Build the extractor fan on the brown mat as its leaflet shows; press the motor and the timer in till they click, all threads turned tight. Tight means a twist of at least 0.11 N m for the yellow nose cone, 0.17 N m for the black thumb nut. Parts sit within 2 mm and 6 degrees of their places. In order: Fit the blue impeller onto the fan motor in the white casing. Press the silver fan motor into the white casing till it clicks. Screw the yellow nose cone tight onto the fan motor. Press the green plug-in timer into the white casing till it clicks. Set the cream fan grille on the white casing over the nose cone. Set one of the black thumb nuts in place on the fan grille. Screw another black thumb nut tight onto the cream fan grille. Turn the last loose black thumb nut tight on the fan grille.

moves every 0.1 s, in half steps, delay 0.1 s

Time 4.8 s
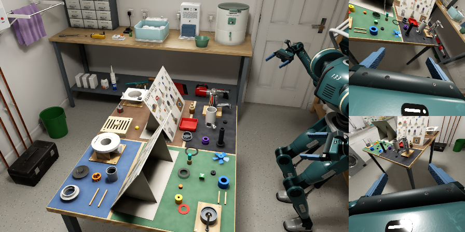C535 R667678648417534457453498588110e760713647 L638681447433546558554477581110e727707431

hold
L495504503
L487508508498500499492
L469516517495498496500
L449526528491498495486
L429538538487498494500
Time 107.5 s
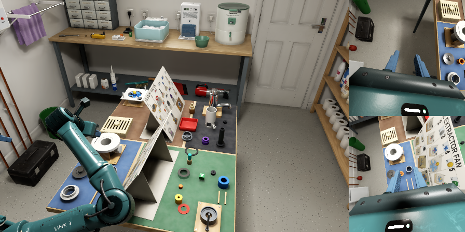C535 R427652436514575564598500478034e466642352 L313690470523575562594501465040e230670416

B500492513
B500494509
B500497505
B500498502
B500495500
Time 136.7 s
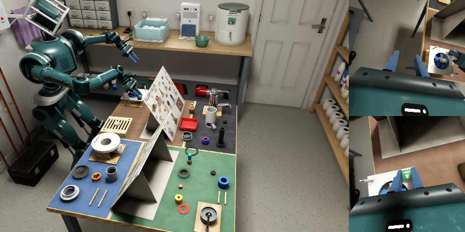C535 R448720610562577485478499402023e379667553 L436689680564575485477501403040e374670755

hold
hold
hold
hold
hold
R501498498
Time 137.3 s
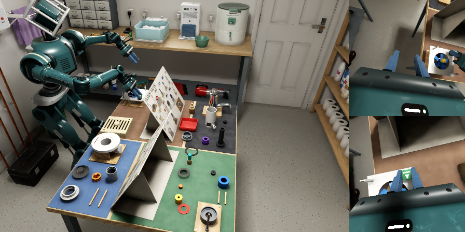C535 R448720610561578486479499402023e379667553 L437690680564575485477501403040e374670755

R501494498
R501494498499502502500
hold
hold
R500500500500500500500
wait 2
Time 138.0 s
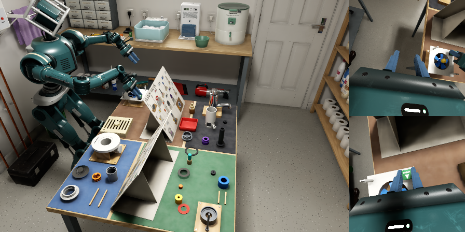C535 R448720610560579486478499402023e379667554 L437690680564575485477501403040e374670755

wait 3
R498500499500500500504
R498496499
R499492497499502497510
R495484496499502497509
R490480497500500500506
R483478486506500500500
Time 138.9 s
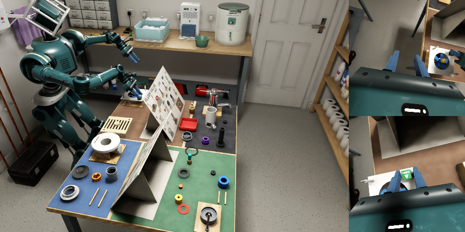C535 R448718610561578485478499402032e378665552 L437690680564575485477501403040e374670755

R472476470511500497508
R461480450514500496500
R455488431518502495504
R451498417518504497500
R448502408513504500504e417500411
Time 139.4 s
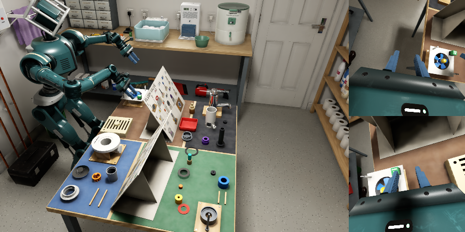C535 R438713597563577495477512403045e365666531 L437690680564575485477501403040e374670755

R445504403504508501500e421492426
R444504400496512501504e421492437
R444504398491514503500e426488449
R444504398486516504500
R452508407484514503500
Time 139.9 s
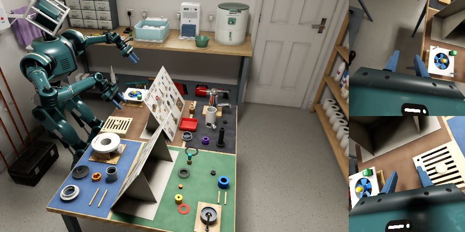C535 R423713569562578488468511406053e343663514 L437690680564575485477501403040e374670755

R460516420486512504503
R475522442489510503500
R487522460491508501500
R497520478
R502516492
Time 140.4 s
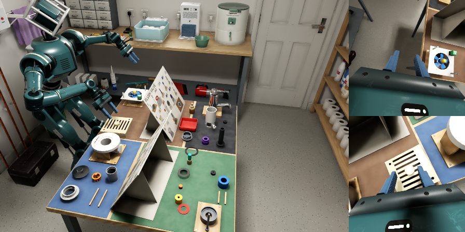C535 R415718552558577474459500409056e335664510 L437690680564575485477501403040e374670755

R503508499
hold
R500500500
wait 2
R506508500499500502500
R511520499
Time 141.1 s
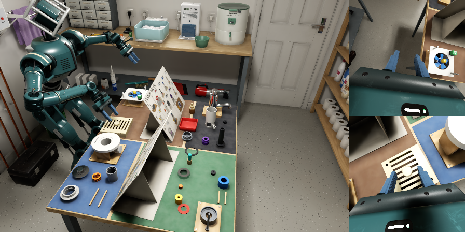C535 R416720551558577474459500409056e335665510 L437690680564575485477501403040e374670755

R516532497
R516540495e513510506
R514534496499500502500e515506507
R509522499
R503512499
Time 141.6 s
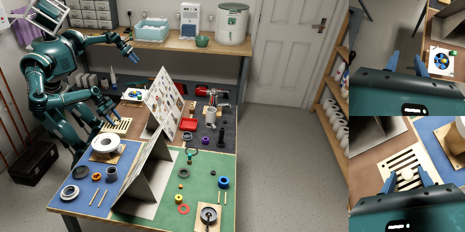C535 R420728551557578473459499409056e339667512 L437690680564575485477501403040e374670755

hold
hold
R500498500500500500460
R500498500500500500460
R500500500501500498460
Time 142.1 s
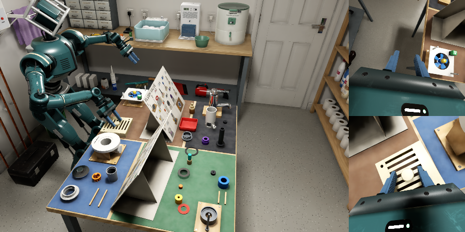C535 R420729550557578473459499409047e339667512 L437690680564575485477501403040e374670755

R500500500501500498460
R500500500500500500466
hold
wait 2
R500494500
R499486502
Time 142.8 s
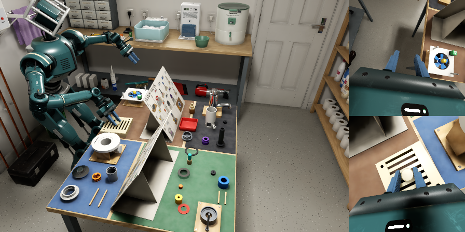C535 R420729550557578473459499409033e338667512 L437690680564575485477501403040e374670755

R500470506502500501500
R498456512504498499500
R494440525507498498500
R491428541511498499500
R490424558515498499500e513474504
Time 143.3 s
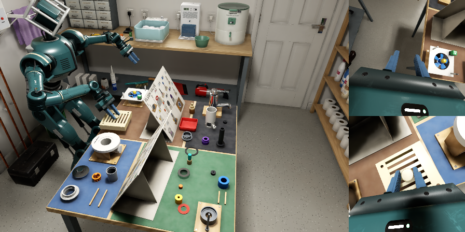C535 R418715556558579479460505409033e338663511 L437690680564575485477501403040e374670755

R490426572518496497500e522472509
R486436584520496498500e528478511
R484450591520496498500
R482470597513498500500
R480484601506502502500
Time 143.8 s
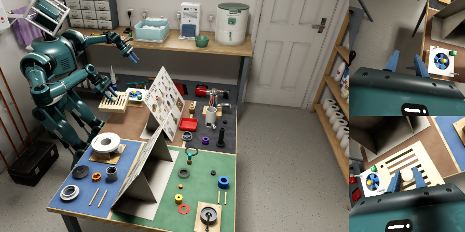C535 R414700580559580493463520410033e348659516 L437690680564575485477501403040e374671755

R480494601493506502500
R480498595483508501500e608486595
R483498581475510500500e598468607
R486496565472510502500e579454607
R490498545479508502500e551458583
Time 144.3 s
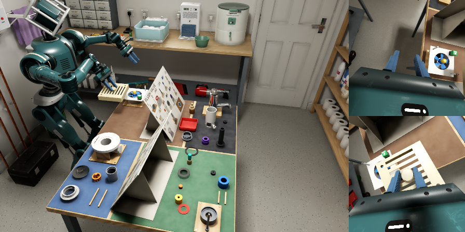C535 R409699604557578475455505411033e374652542 L437690680564576486477501403040e374671755

R494498525487504500500e525470552
R497500510494502500500
hold
hold
hold
R501490503504498501500e496486499 L499492510500496500500
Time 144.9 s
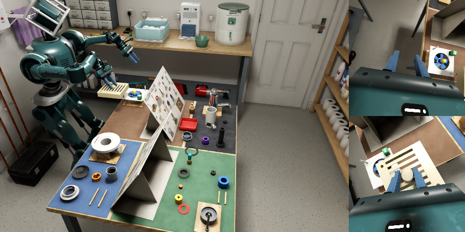C535 R408699607556577469453499412033e377648549 L437690680564575485477501403040e374671755

R508480507506498500500e494472494 L497480522501492503500
R524472518508498501500e497470503 L494462538501488504500
R543472530510498501500e502476513 L493446554503482505500
R568476545510496501500 L493430573503476505500
R587486555506498500500 L492420584501472503500
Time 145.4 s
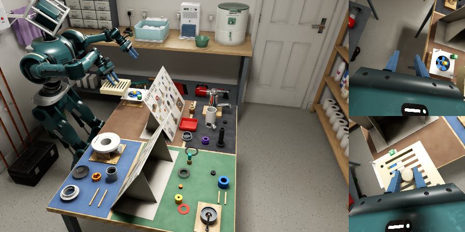C535 R415693612556579476454505411033e377643553 L436680690563577494489502401040e372665758

R589504558 L491416587500472500500
R582520553496500499500 L492416586499472497500
R564540537492502499500 L493424575499474496500
R541554523490502499500 L495438563499480496500
R520558510492502499500 L497456543499486496500
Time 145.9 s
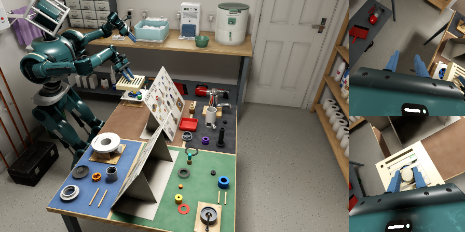C535 R436698625555579473453502411033e383648570 L433657713564577509514500401040e366658762

R506552502494502500500 L498474527499490497500
R501538498 L498488512
R498524499 L499496504
hold
hold
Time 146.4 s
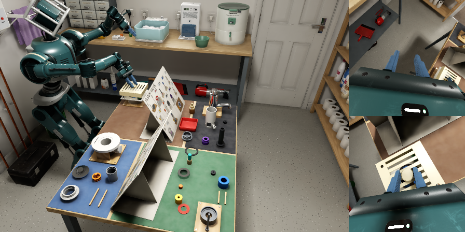C535 R438709626555578469453499412033e384652573 L433652718564576512520499402040e366657762

R500500500
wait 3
R499502502
R497504501
R498506499501500498500
R501508498
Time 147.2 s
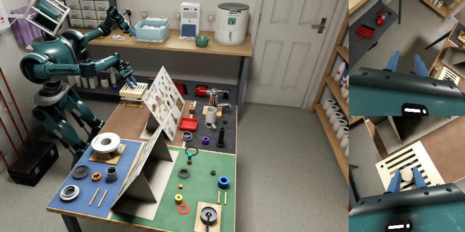C535 R438710626556577470453499412033e384653573 L433652718564576513520500402040e366657762

R500510500
R500510500
R500510500
R500508500
R500508500
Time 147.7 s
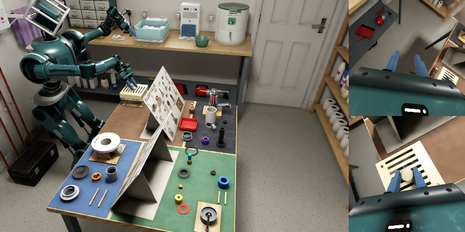C535 R438713626556577470453500412033e384655573 L433652718564576513520500402040e366657762

R500510500
R500510500
R499512502
R500500500500500500500
hold
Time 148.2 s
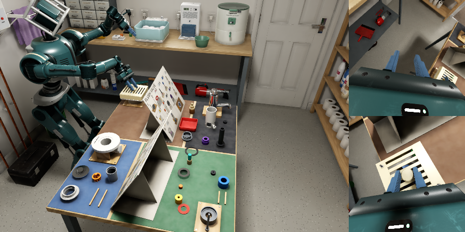C535 R438714626556577469453499412033e384655573 L433652718564576513520499402040e366657762

hold
hold
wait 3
R500500500502500501500
hold
hold
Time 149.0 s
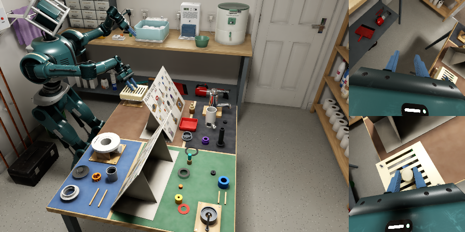C535 R438714626556577470453500412033e384655573 L433652718564576513520499402040e366657762

hold
R500502500
R500504500500498500500
hold
R501504498500496500500
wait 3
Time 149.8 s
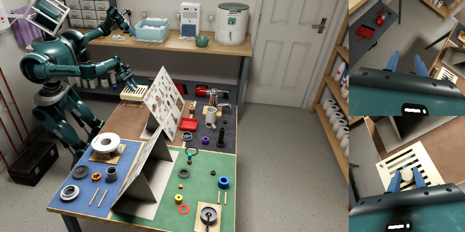C535 R438714626557577471455500411033e384655572 L433652718564576513520500402040e366657762

R500502500499498502500
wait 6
R496502499
R496502499499496502500
R497502497499492502500
R499504496
R502502494499498502500
R504502495499504502500
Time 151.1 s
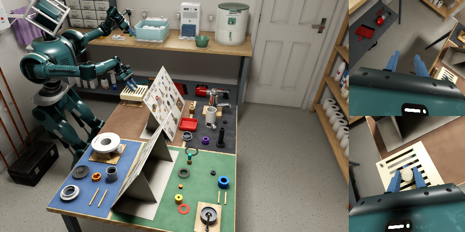C535 R438714626557577473457500410033e384655571 L433652718564576512520499402040e366657762

R505502497497510501500
R502504501498510499500
R502502501
R501502503500500500500
R499502504500494500500
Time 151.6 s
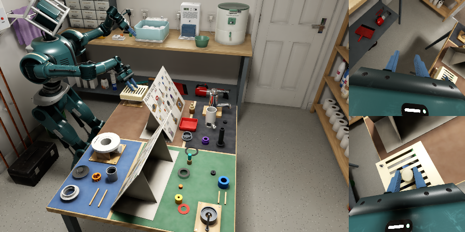C535 R438714626556577471454500411033e384655572 L433652718564576513520500402040e366657762

R497502503500492500500
R496502499500494500500
R497502497499498502500
R495502494501504503500
R498502493501508503500
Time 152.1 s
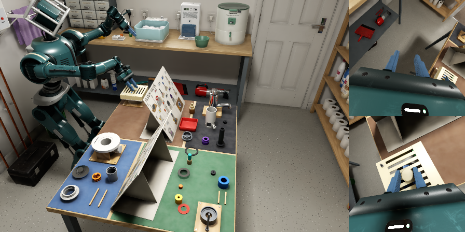C535 R438714626557577472456500410033e384655571 L433652718564576513520499402040e366657762

R502502494499508502500
R504504495
R505502497500502500500
R503504499500498500500
R500502500
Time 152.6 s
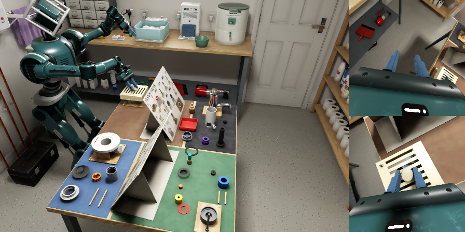C535 R438714626556578471455500411033e384656572 L433652718564576512520499402040e366657762

hold
R498502499
hold
hold
hold
hold
hold
hold
R500500500
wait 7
L502500488500504500500
L503500471499510502500
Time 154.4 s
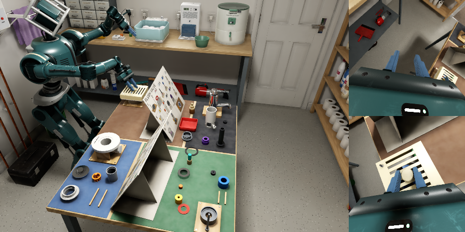C535 R438714626556577472455500411033e384655572 L433652717564576512519499402040e366657762

L504500447501516504500e525492481
R498496499500500500510 L508502423501524504500e538488472
R494484498502498501500 L511502401501532503500e548490463
R490470493504496499509 L512500390500536500500e554498454
R486454479513492500500 L512498397499534497500e547500456
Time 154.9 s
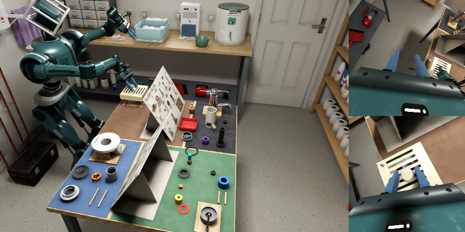C535 R437711625557578474456501410046e384654569 L435652694563577496494500400040e378655753

R480440464521486498500 L509500413499530496500
R478430445527480496500 L505500439499520496500
R476426431531478495500 L503500463499512497500
R474426423524478497500 L503498484
R474424416512480495500
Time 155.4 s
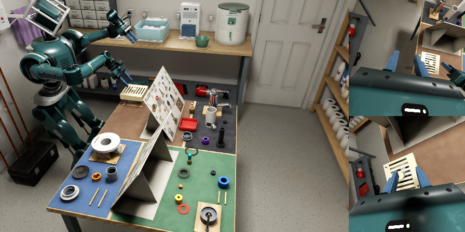C535 R430692609561579503473524407046e370648537 L437652679564576485477500403040e384655747

R474424412499486497500 L500500500
R475424408487490500500e429464440
R475426406481492500500e432464451
R473424405479492500500e434472458
R473424407480492498500e434480462
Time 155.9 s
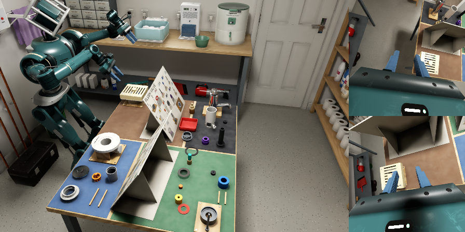C535 R423670583563578501484514402046e350640520 L437652679564576485477500403040e385655747

R474426410480494496500e437486467
R479436420484494497500e445492474
R483446434486494498500
R487462454490496499500
R492476472
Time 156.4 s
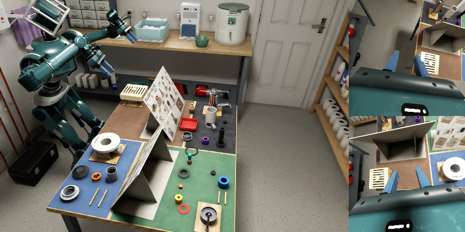C535 R418654564565576494490501400046e336638513 L437652679564575485477500403040e385655747

R498488487498500499500
hold
hold
hold
B502503499
B505509498
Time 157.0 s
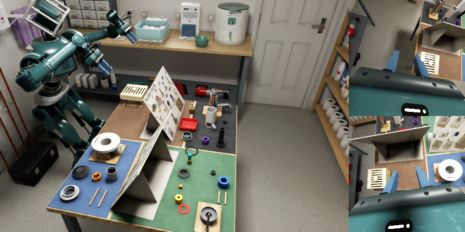C535 R417653562565575494490500400046e336638513 L437652679564575485477500403040e385655747

B509516497
B512523496
B515527494
B517530493
B519533493
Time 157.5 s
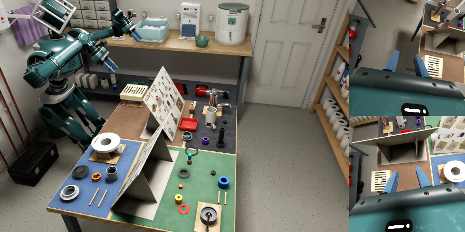C535 R425653571565575492489500401046e342638524 L447652688564575484475500403040e396655757

B519534493
B518532493
R499500497 B517530494
B515527494
B513524495
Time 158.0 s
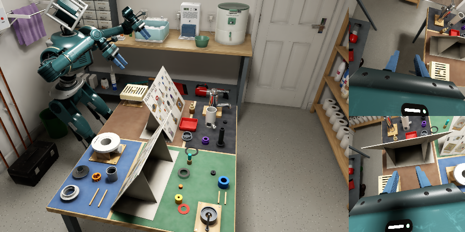C535 R436653584565576491486500401046e352638538 L461652700563576482473500404040e412655770

B510518496
B507512497
hold
B500502499
R498500499 B499502496
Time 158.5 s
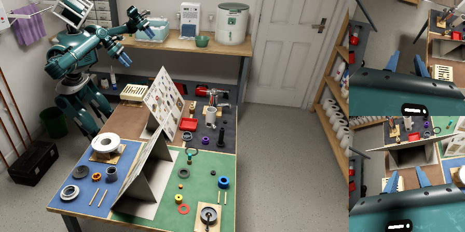C535 R440653588565576490485500401046e355638543 L466652704563576482472500404040e417655774

B500505491
B501508486
B501511483
B500514479
B500516475
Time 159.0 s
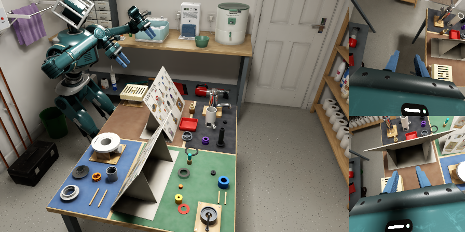C535 R436653586564576487480500402046e349638547 L468652701562576478467500406040e424655774

B500518471
B501520468
B501522464
B501524461
B501525458
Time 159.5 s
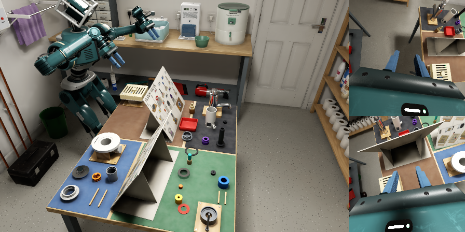C535 R427653585562576478467500406046e335638557 L474652694558576470455500411040e439655772

B501527455
L500500500 B501529452
B501531449
B502533446
B502534445
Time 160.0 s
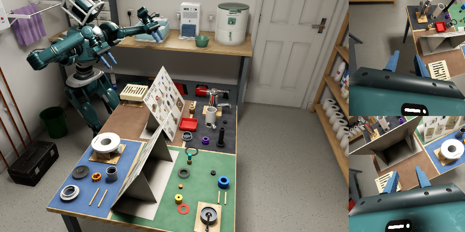C535 R413653584557575467450500414046e318638574 L480652682552576460439500421040e461655765

B502535443
B502536441
B502537439
B502537438
B502538438
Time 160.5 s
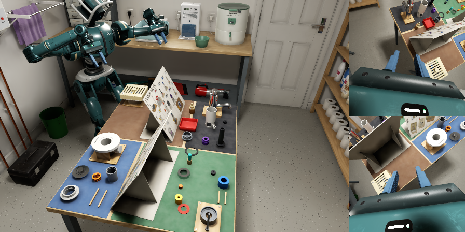C535 R397653586548575455431500427046e302638598 L485652667541576449422500437040e485655752

B502539437
B503539435
B503539435
B502539436
B502539436
